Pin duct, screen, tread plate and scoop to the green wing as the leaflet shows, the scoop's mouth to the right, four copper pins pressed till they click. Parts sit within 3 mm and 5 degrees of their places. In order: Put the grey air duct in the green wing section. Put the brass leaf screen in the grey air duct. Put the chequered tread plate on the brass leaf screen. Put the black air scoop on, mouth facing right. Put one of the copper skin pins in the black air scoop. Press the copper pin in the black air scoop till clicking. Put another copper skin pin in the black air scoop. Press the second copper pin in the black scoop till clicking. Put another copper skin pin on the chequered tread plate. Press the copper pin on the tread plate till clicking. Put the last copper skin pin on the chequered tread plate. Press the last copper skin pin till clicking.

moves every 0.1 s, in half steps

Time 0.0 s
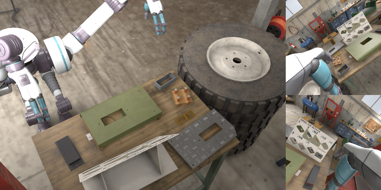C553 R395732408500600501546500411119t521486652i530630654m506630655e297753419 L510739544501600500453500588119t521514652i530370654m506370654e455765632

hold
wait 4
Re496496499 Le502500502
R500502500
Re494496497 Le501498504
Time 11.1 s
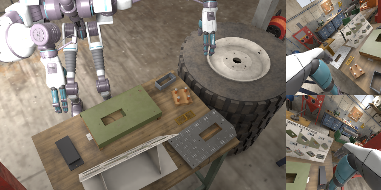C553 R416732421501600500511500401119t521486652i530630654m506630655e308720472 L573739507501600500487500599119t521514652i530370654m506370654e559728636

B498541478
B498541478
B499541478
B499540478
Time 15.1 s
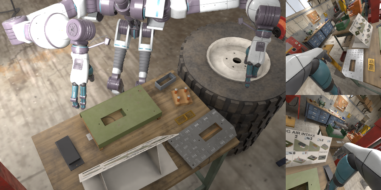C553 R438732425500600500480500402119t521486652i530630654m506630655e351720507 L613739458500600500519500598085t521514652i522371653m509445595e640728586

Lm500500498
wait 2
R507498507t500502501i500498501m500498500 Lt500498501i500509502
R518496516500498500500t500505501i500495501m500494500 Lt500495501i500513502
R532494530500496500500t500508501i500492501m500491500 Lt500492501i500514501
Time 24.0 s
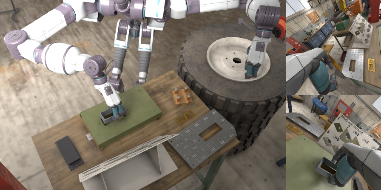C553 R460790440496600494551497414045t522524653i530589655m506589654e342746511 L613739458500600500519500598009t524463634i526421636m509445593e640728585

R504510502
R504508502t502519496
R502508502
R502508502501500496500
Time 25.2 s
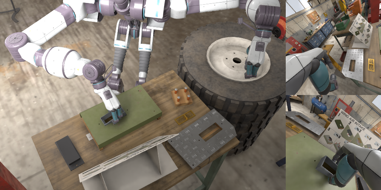C553 R459796440499600496550497414044t519524653i530589654m505590654e341751512 L613739458501600499519500598009t524463634i526421636m509445593e640728585

Rm501491498
hold
Rt507524495
R506502503
R506494503
R505482505
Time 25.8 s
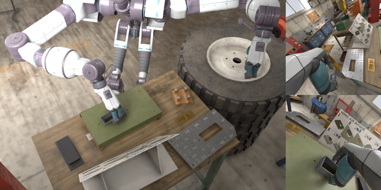C553 R460795440499600497551498414044t521524653i530589655m506589655e341751512 L613739458501600500519500598009t524463634i526421636m509445593e640728585

R505470505e504478497
R502472500500500500500t504523496i499485497e502478498
R500480500
R498492500
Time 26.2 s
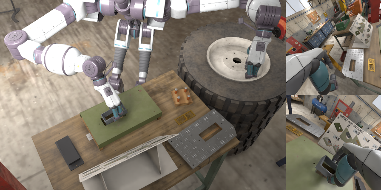C553 R460790440499600497551497414044t523524653i530589655m506589655e342747512 L614739458500600500519500598009t524463634i526421636m509445593e641728586

R498496500t503521496i499486497m500493498
Rt502519496i500487497m500494498
Rt502518497
R500500502500500502500t502517497i500488498
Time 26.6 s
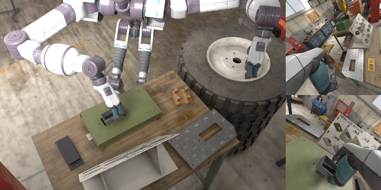C553 R460790440499600497551497414045t523524653i530589655m506589655e342747512 L613739458500600500519500598009t524463634i526421636m509445593e640728586

R501500504493502511500
R503498506483502520500
R505498509481502526500m500494498
R503500506481502526500t501517497
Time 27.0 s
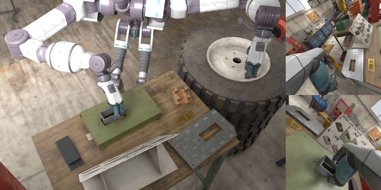C553 R460790441485598486551495414045t523524653i530589655m506589654e344744509 L613739458501600500519500598009t524463634i526421636m509445593e640728585

R501504504488500517500t501516497i499489497
R502510502495500505500
R500512500
R500512500t501518496i500488497
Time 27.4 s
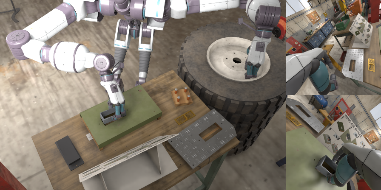C553 R460792441480596482551494414045t523524653i529589654m506589654e346743508 L613739458501600500519500598009t524463634i526421636m509445593e641728586

R502508500t501521496i500486498m500494498
R504506502502500498500t501522496m500493498e496498501
R502510502505500495500t502523495i500484497
R498516500505500493500m501492497
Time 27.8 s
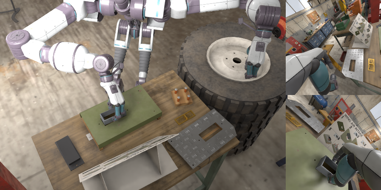C553 R460793441483597483550494414044t521525653i529589655m505590654e346744508 L613739458500600500519500598009t524463634i526421636m509445593e640728585

R498522500505500495500t504521496i500485497
R498528500502500496500t504520496
R498526500
R496518501500500498500
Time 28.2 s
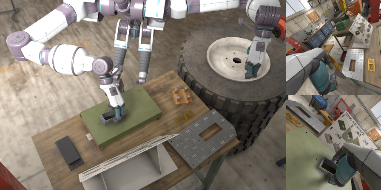C553 R461796441485598484551494414044t521525653i530589655m506590653e345747509 L614739458500600499519500598009t524463634i526421636m509445593e641728586

R496516501
Rt504522496i500484496
hold
Rt504523495i500483495m500490498
R496512499t504524495i499482496
R496506499t504525495
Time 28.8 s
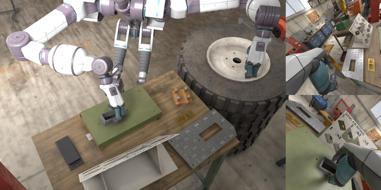C553 R460796441485598484551494414044t521525653i530590655m506590654e345747509 L613739458500600499519500598009t524463634i526421636m509445593e640728585

R496496499t504526494i500481495
R496484499m500489497
R496472499t504525495m500489498e498480502
R498474502t503525495i499482496m500490498
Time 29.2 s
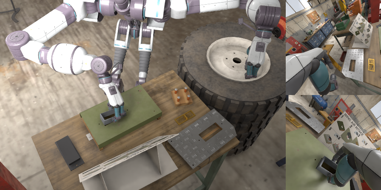C553 R460793440485598485551494414044t523525653i530589654m506589654e345745509 L613739458500600500519500598009t524463634i526421636m509445593e640728585

R500480502
Rt501524495i499484497m500493498
Rt501522495i500485497
Rt501521496i500486497m500494498
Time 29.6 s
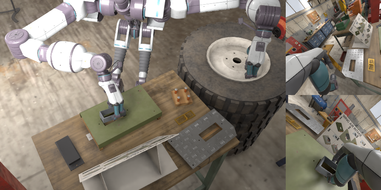C553 R460791441485598485551494414044t523524653i529589655m506589654e345744509 L613739458500600500519500598009t524463634i526421636m509445593e640728585

Rt501520496i500487497
R502498500t500519496i500488497
R504494499501498504500t500518496
R504492497503496508500m501495499
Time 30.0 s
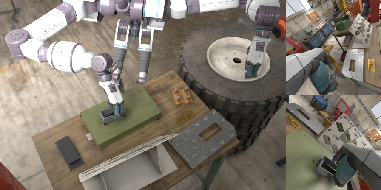C553 R460790441484598485552496414045t523524653i529589654m506589654e345743509 L613739458501600500519500598009t524463634i526421636m509445593e640728585

R504498497501496506500t501520496i500487497
R502508498t501522495i500486497m500494498
R500512502t501523495m500493498
R500512502
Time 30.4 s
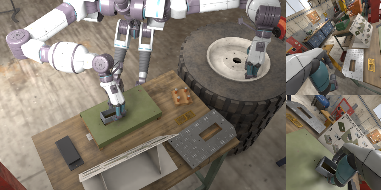C553 R461792440482597486553497415044t522524653i529589654m506589654e347743508 L613739458500600500519500598009t524463634i526421636m509445593e641728585

R502508502
R502506500502500498500
R500508500503500494500
R496512498503500492500
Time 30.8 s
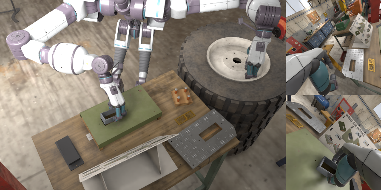C553 R461794440484598487553497415044t522524653i529589654m506589654e346744508 L613739458500600500519500598009t524463634i526421636m509445593e640728585

R496516498503500494500
R498520498502500496500
R500518500
R500512500e498500502
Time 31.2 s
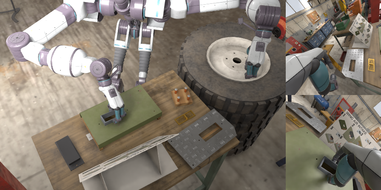C553 R460797440487598488553497415044t522524653i529589654m506589654e345748509 L613739458500600500519500598009t524463634i526421636m509445593e640728585

R500506500
hold
hold
hold
Rt501511498i500493499m500496499 L490498497
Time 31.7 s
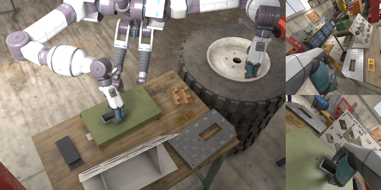C553 R461797440487598488552497415044t522524653i529589654m506589654e345747509 L613739458500600499519500598009t524463634i526421636m509445593e640728586

Rt500501500i500500501m500499500 L478494497500502500500
Rt500499500i500501500m500501500 L461496493498506498500
R500504500 L443500491498508498500
R500496500t501500500i500502500m500501500 L425514488499512496500
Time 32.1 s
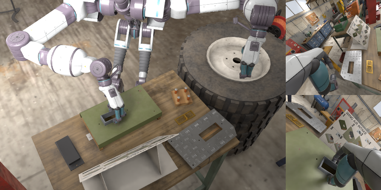C553 R461797440487598488552497415048t521522653i529590655m506590654e345747509 L605738457501600499522501598009t524463634i526421636m509445593e641729582

R496484498500502500500t500499500m500501500 L417528487497514496500
R487468492500508500500t500496500i500505500m500506500 L413542489497518496500
R474456486502514498500t500492500i500509500m500509500 L412550491495520495500
R458456478502524496500i500509500m500509500 L416560491493522493500e501512480
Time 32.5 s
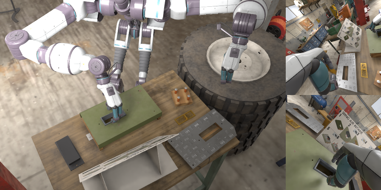C553 R458791439487599490548497412057t522518653i529595655m506596654e344744510 L587747454506600495534502594009t524463634i526421636m509445593e641730577

R446462469501530496500t500496500 L418570491493524493500e501514480
R440470464500534498500 L425576490493524495500
R442476466502536498500e489482509 L433580491493524495500
R446482469502538496500e491484507 L438586494493526495500
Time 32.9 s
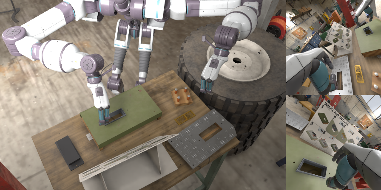C553 R445784432488599494525497403066t522514653i529601655m506601654e341740512 L571763452510599489550504586009t524463634i526421636m509445593e641733572

R447484471501538496500 L444590495492526497500
R447486471498538498500 L452590496492524497500
R447490471500536498500 L458594497492522497500
R449492471500536498500 L464598497492520497500
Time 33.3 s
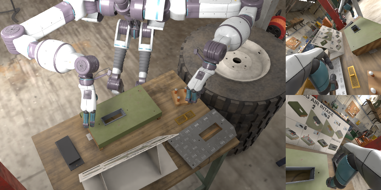C553 R434781426490600498497497400066t522514653i529601655m506601654e340739513 L560782450511598482565507575009t524463634i526421636m509445593e640735569

R451494472498536498500e502490500 L470600498492520499500
R451494472498538498500 L478596497492518499500e500508488
R451494473498538498500 L484590500494514499500
R451500473498536498500 L490578501496510499500
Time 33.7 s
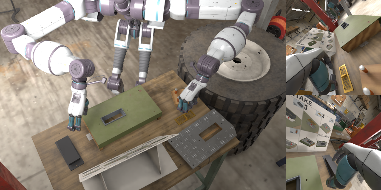C553 R423780420493600500469498405066t522514653i529601655m506601654e341739513 L554803450510597476575509566009t524463634i526421636m509445593e640737566

R449494471498536498500 L496558499496506499500
R447498471498536498500e507496495 L498538500
R445500471498536498500e507494495 L500524500
R443500470496538498500e507496495 L500512500
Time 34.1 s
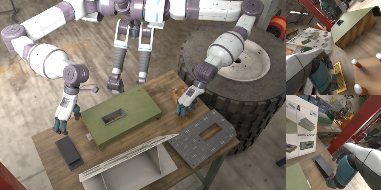C553 R412779414496600500445498417066t522514653i529601655m506601654e341738512 L554812449510596474577509563009t524463634i526421636m509445593e640738564

R442502468496538498500
R440504468498534498500
R440510468498532500500
R446512469496526499500
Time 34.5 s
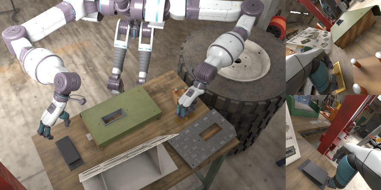C553 R399780407498600499425498434066t522514653i529601655m506601654e343739511 L554813449510596474577510564009t524463634i526421636m509445593e640738564

R455512474496520499500e502502498
R466512481498514500500
R479508489500508502500
R491506495500504502500
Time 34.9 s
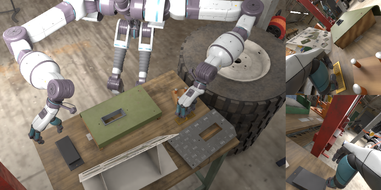C553 R391783403499600499418498443066t522514653i529601655m506601654e343740510 L554813449510596474577510564009t524463634i526421636m509445593e640738564

hold
hold
hold
Ri500502500m500499500
Rt500494501i499509501m500488497
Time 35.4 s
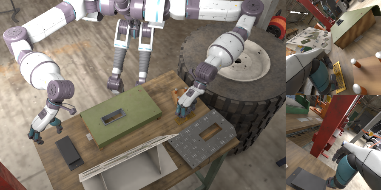C553 R391783403498600498417498444067t522514653i529601655m506601654e343740510 L554813449509596474577510564009t524463634i526421636m509445593e640738564

Rt500484501i496519500m501464476
Rt500476499i493520499m502458453
Rt500479498i494518497m502470447
hold
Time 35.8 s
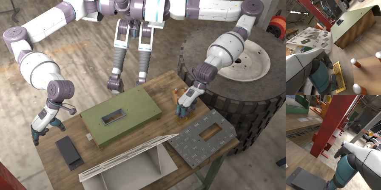C553 R391783403498600498417497444079t521491653i523624654m508557609e343740510 L554813449509596474577510564009t524463634i526421636m509445593e640738564

hold
Rm501499495
Ri499501500
Rt500504501i499496501
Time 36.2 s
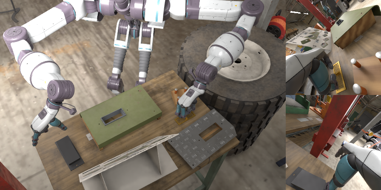C553 R391783403498600498417497444085t521487652i522629653m509554593e343740510 L554813449509596474577510564009t524463634i526421636m509445593e640738564

Rt500508501i500489502 L501508496
Rt500511501i500487502 L501520492
Rt500511500i500488500 L501528492500502500500
Rt500510500i500489500 L501530496
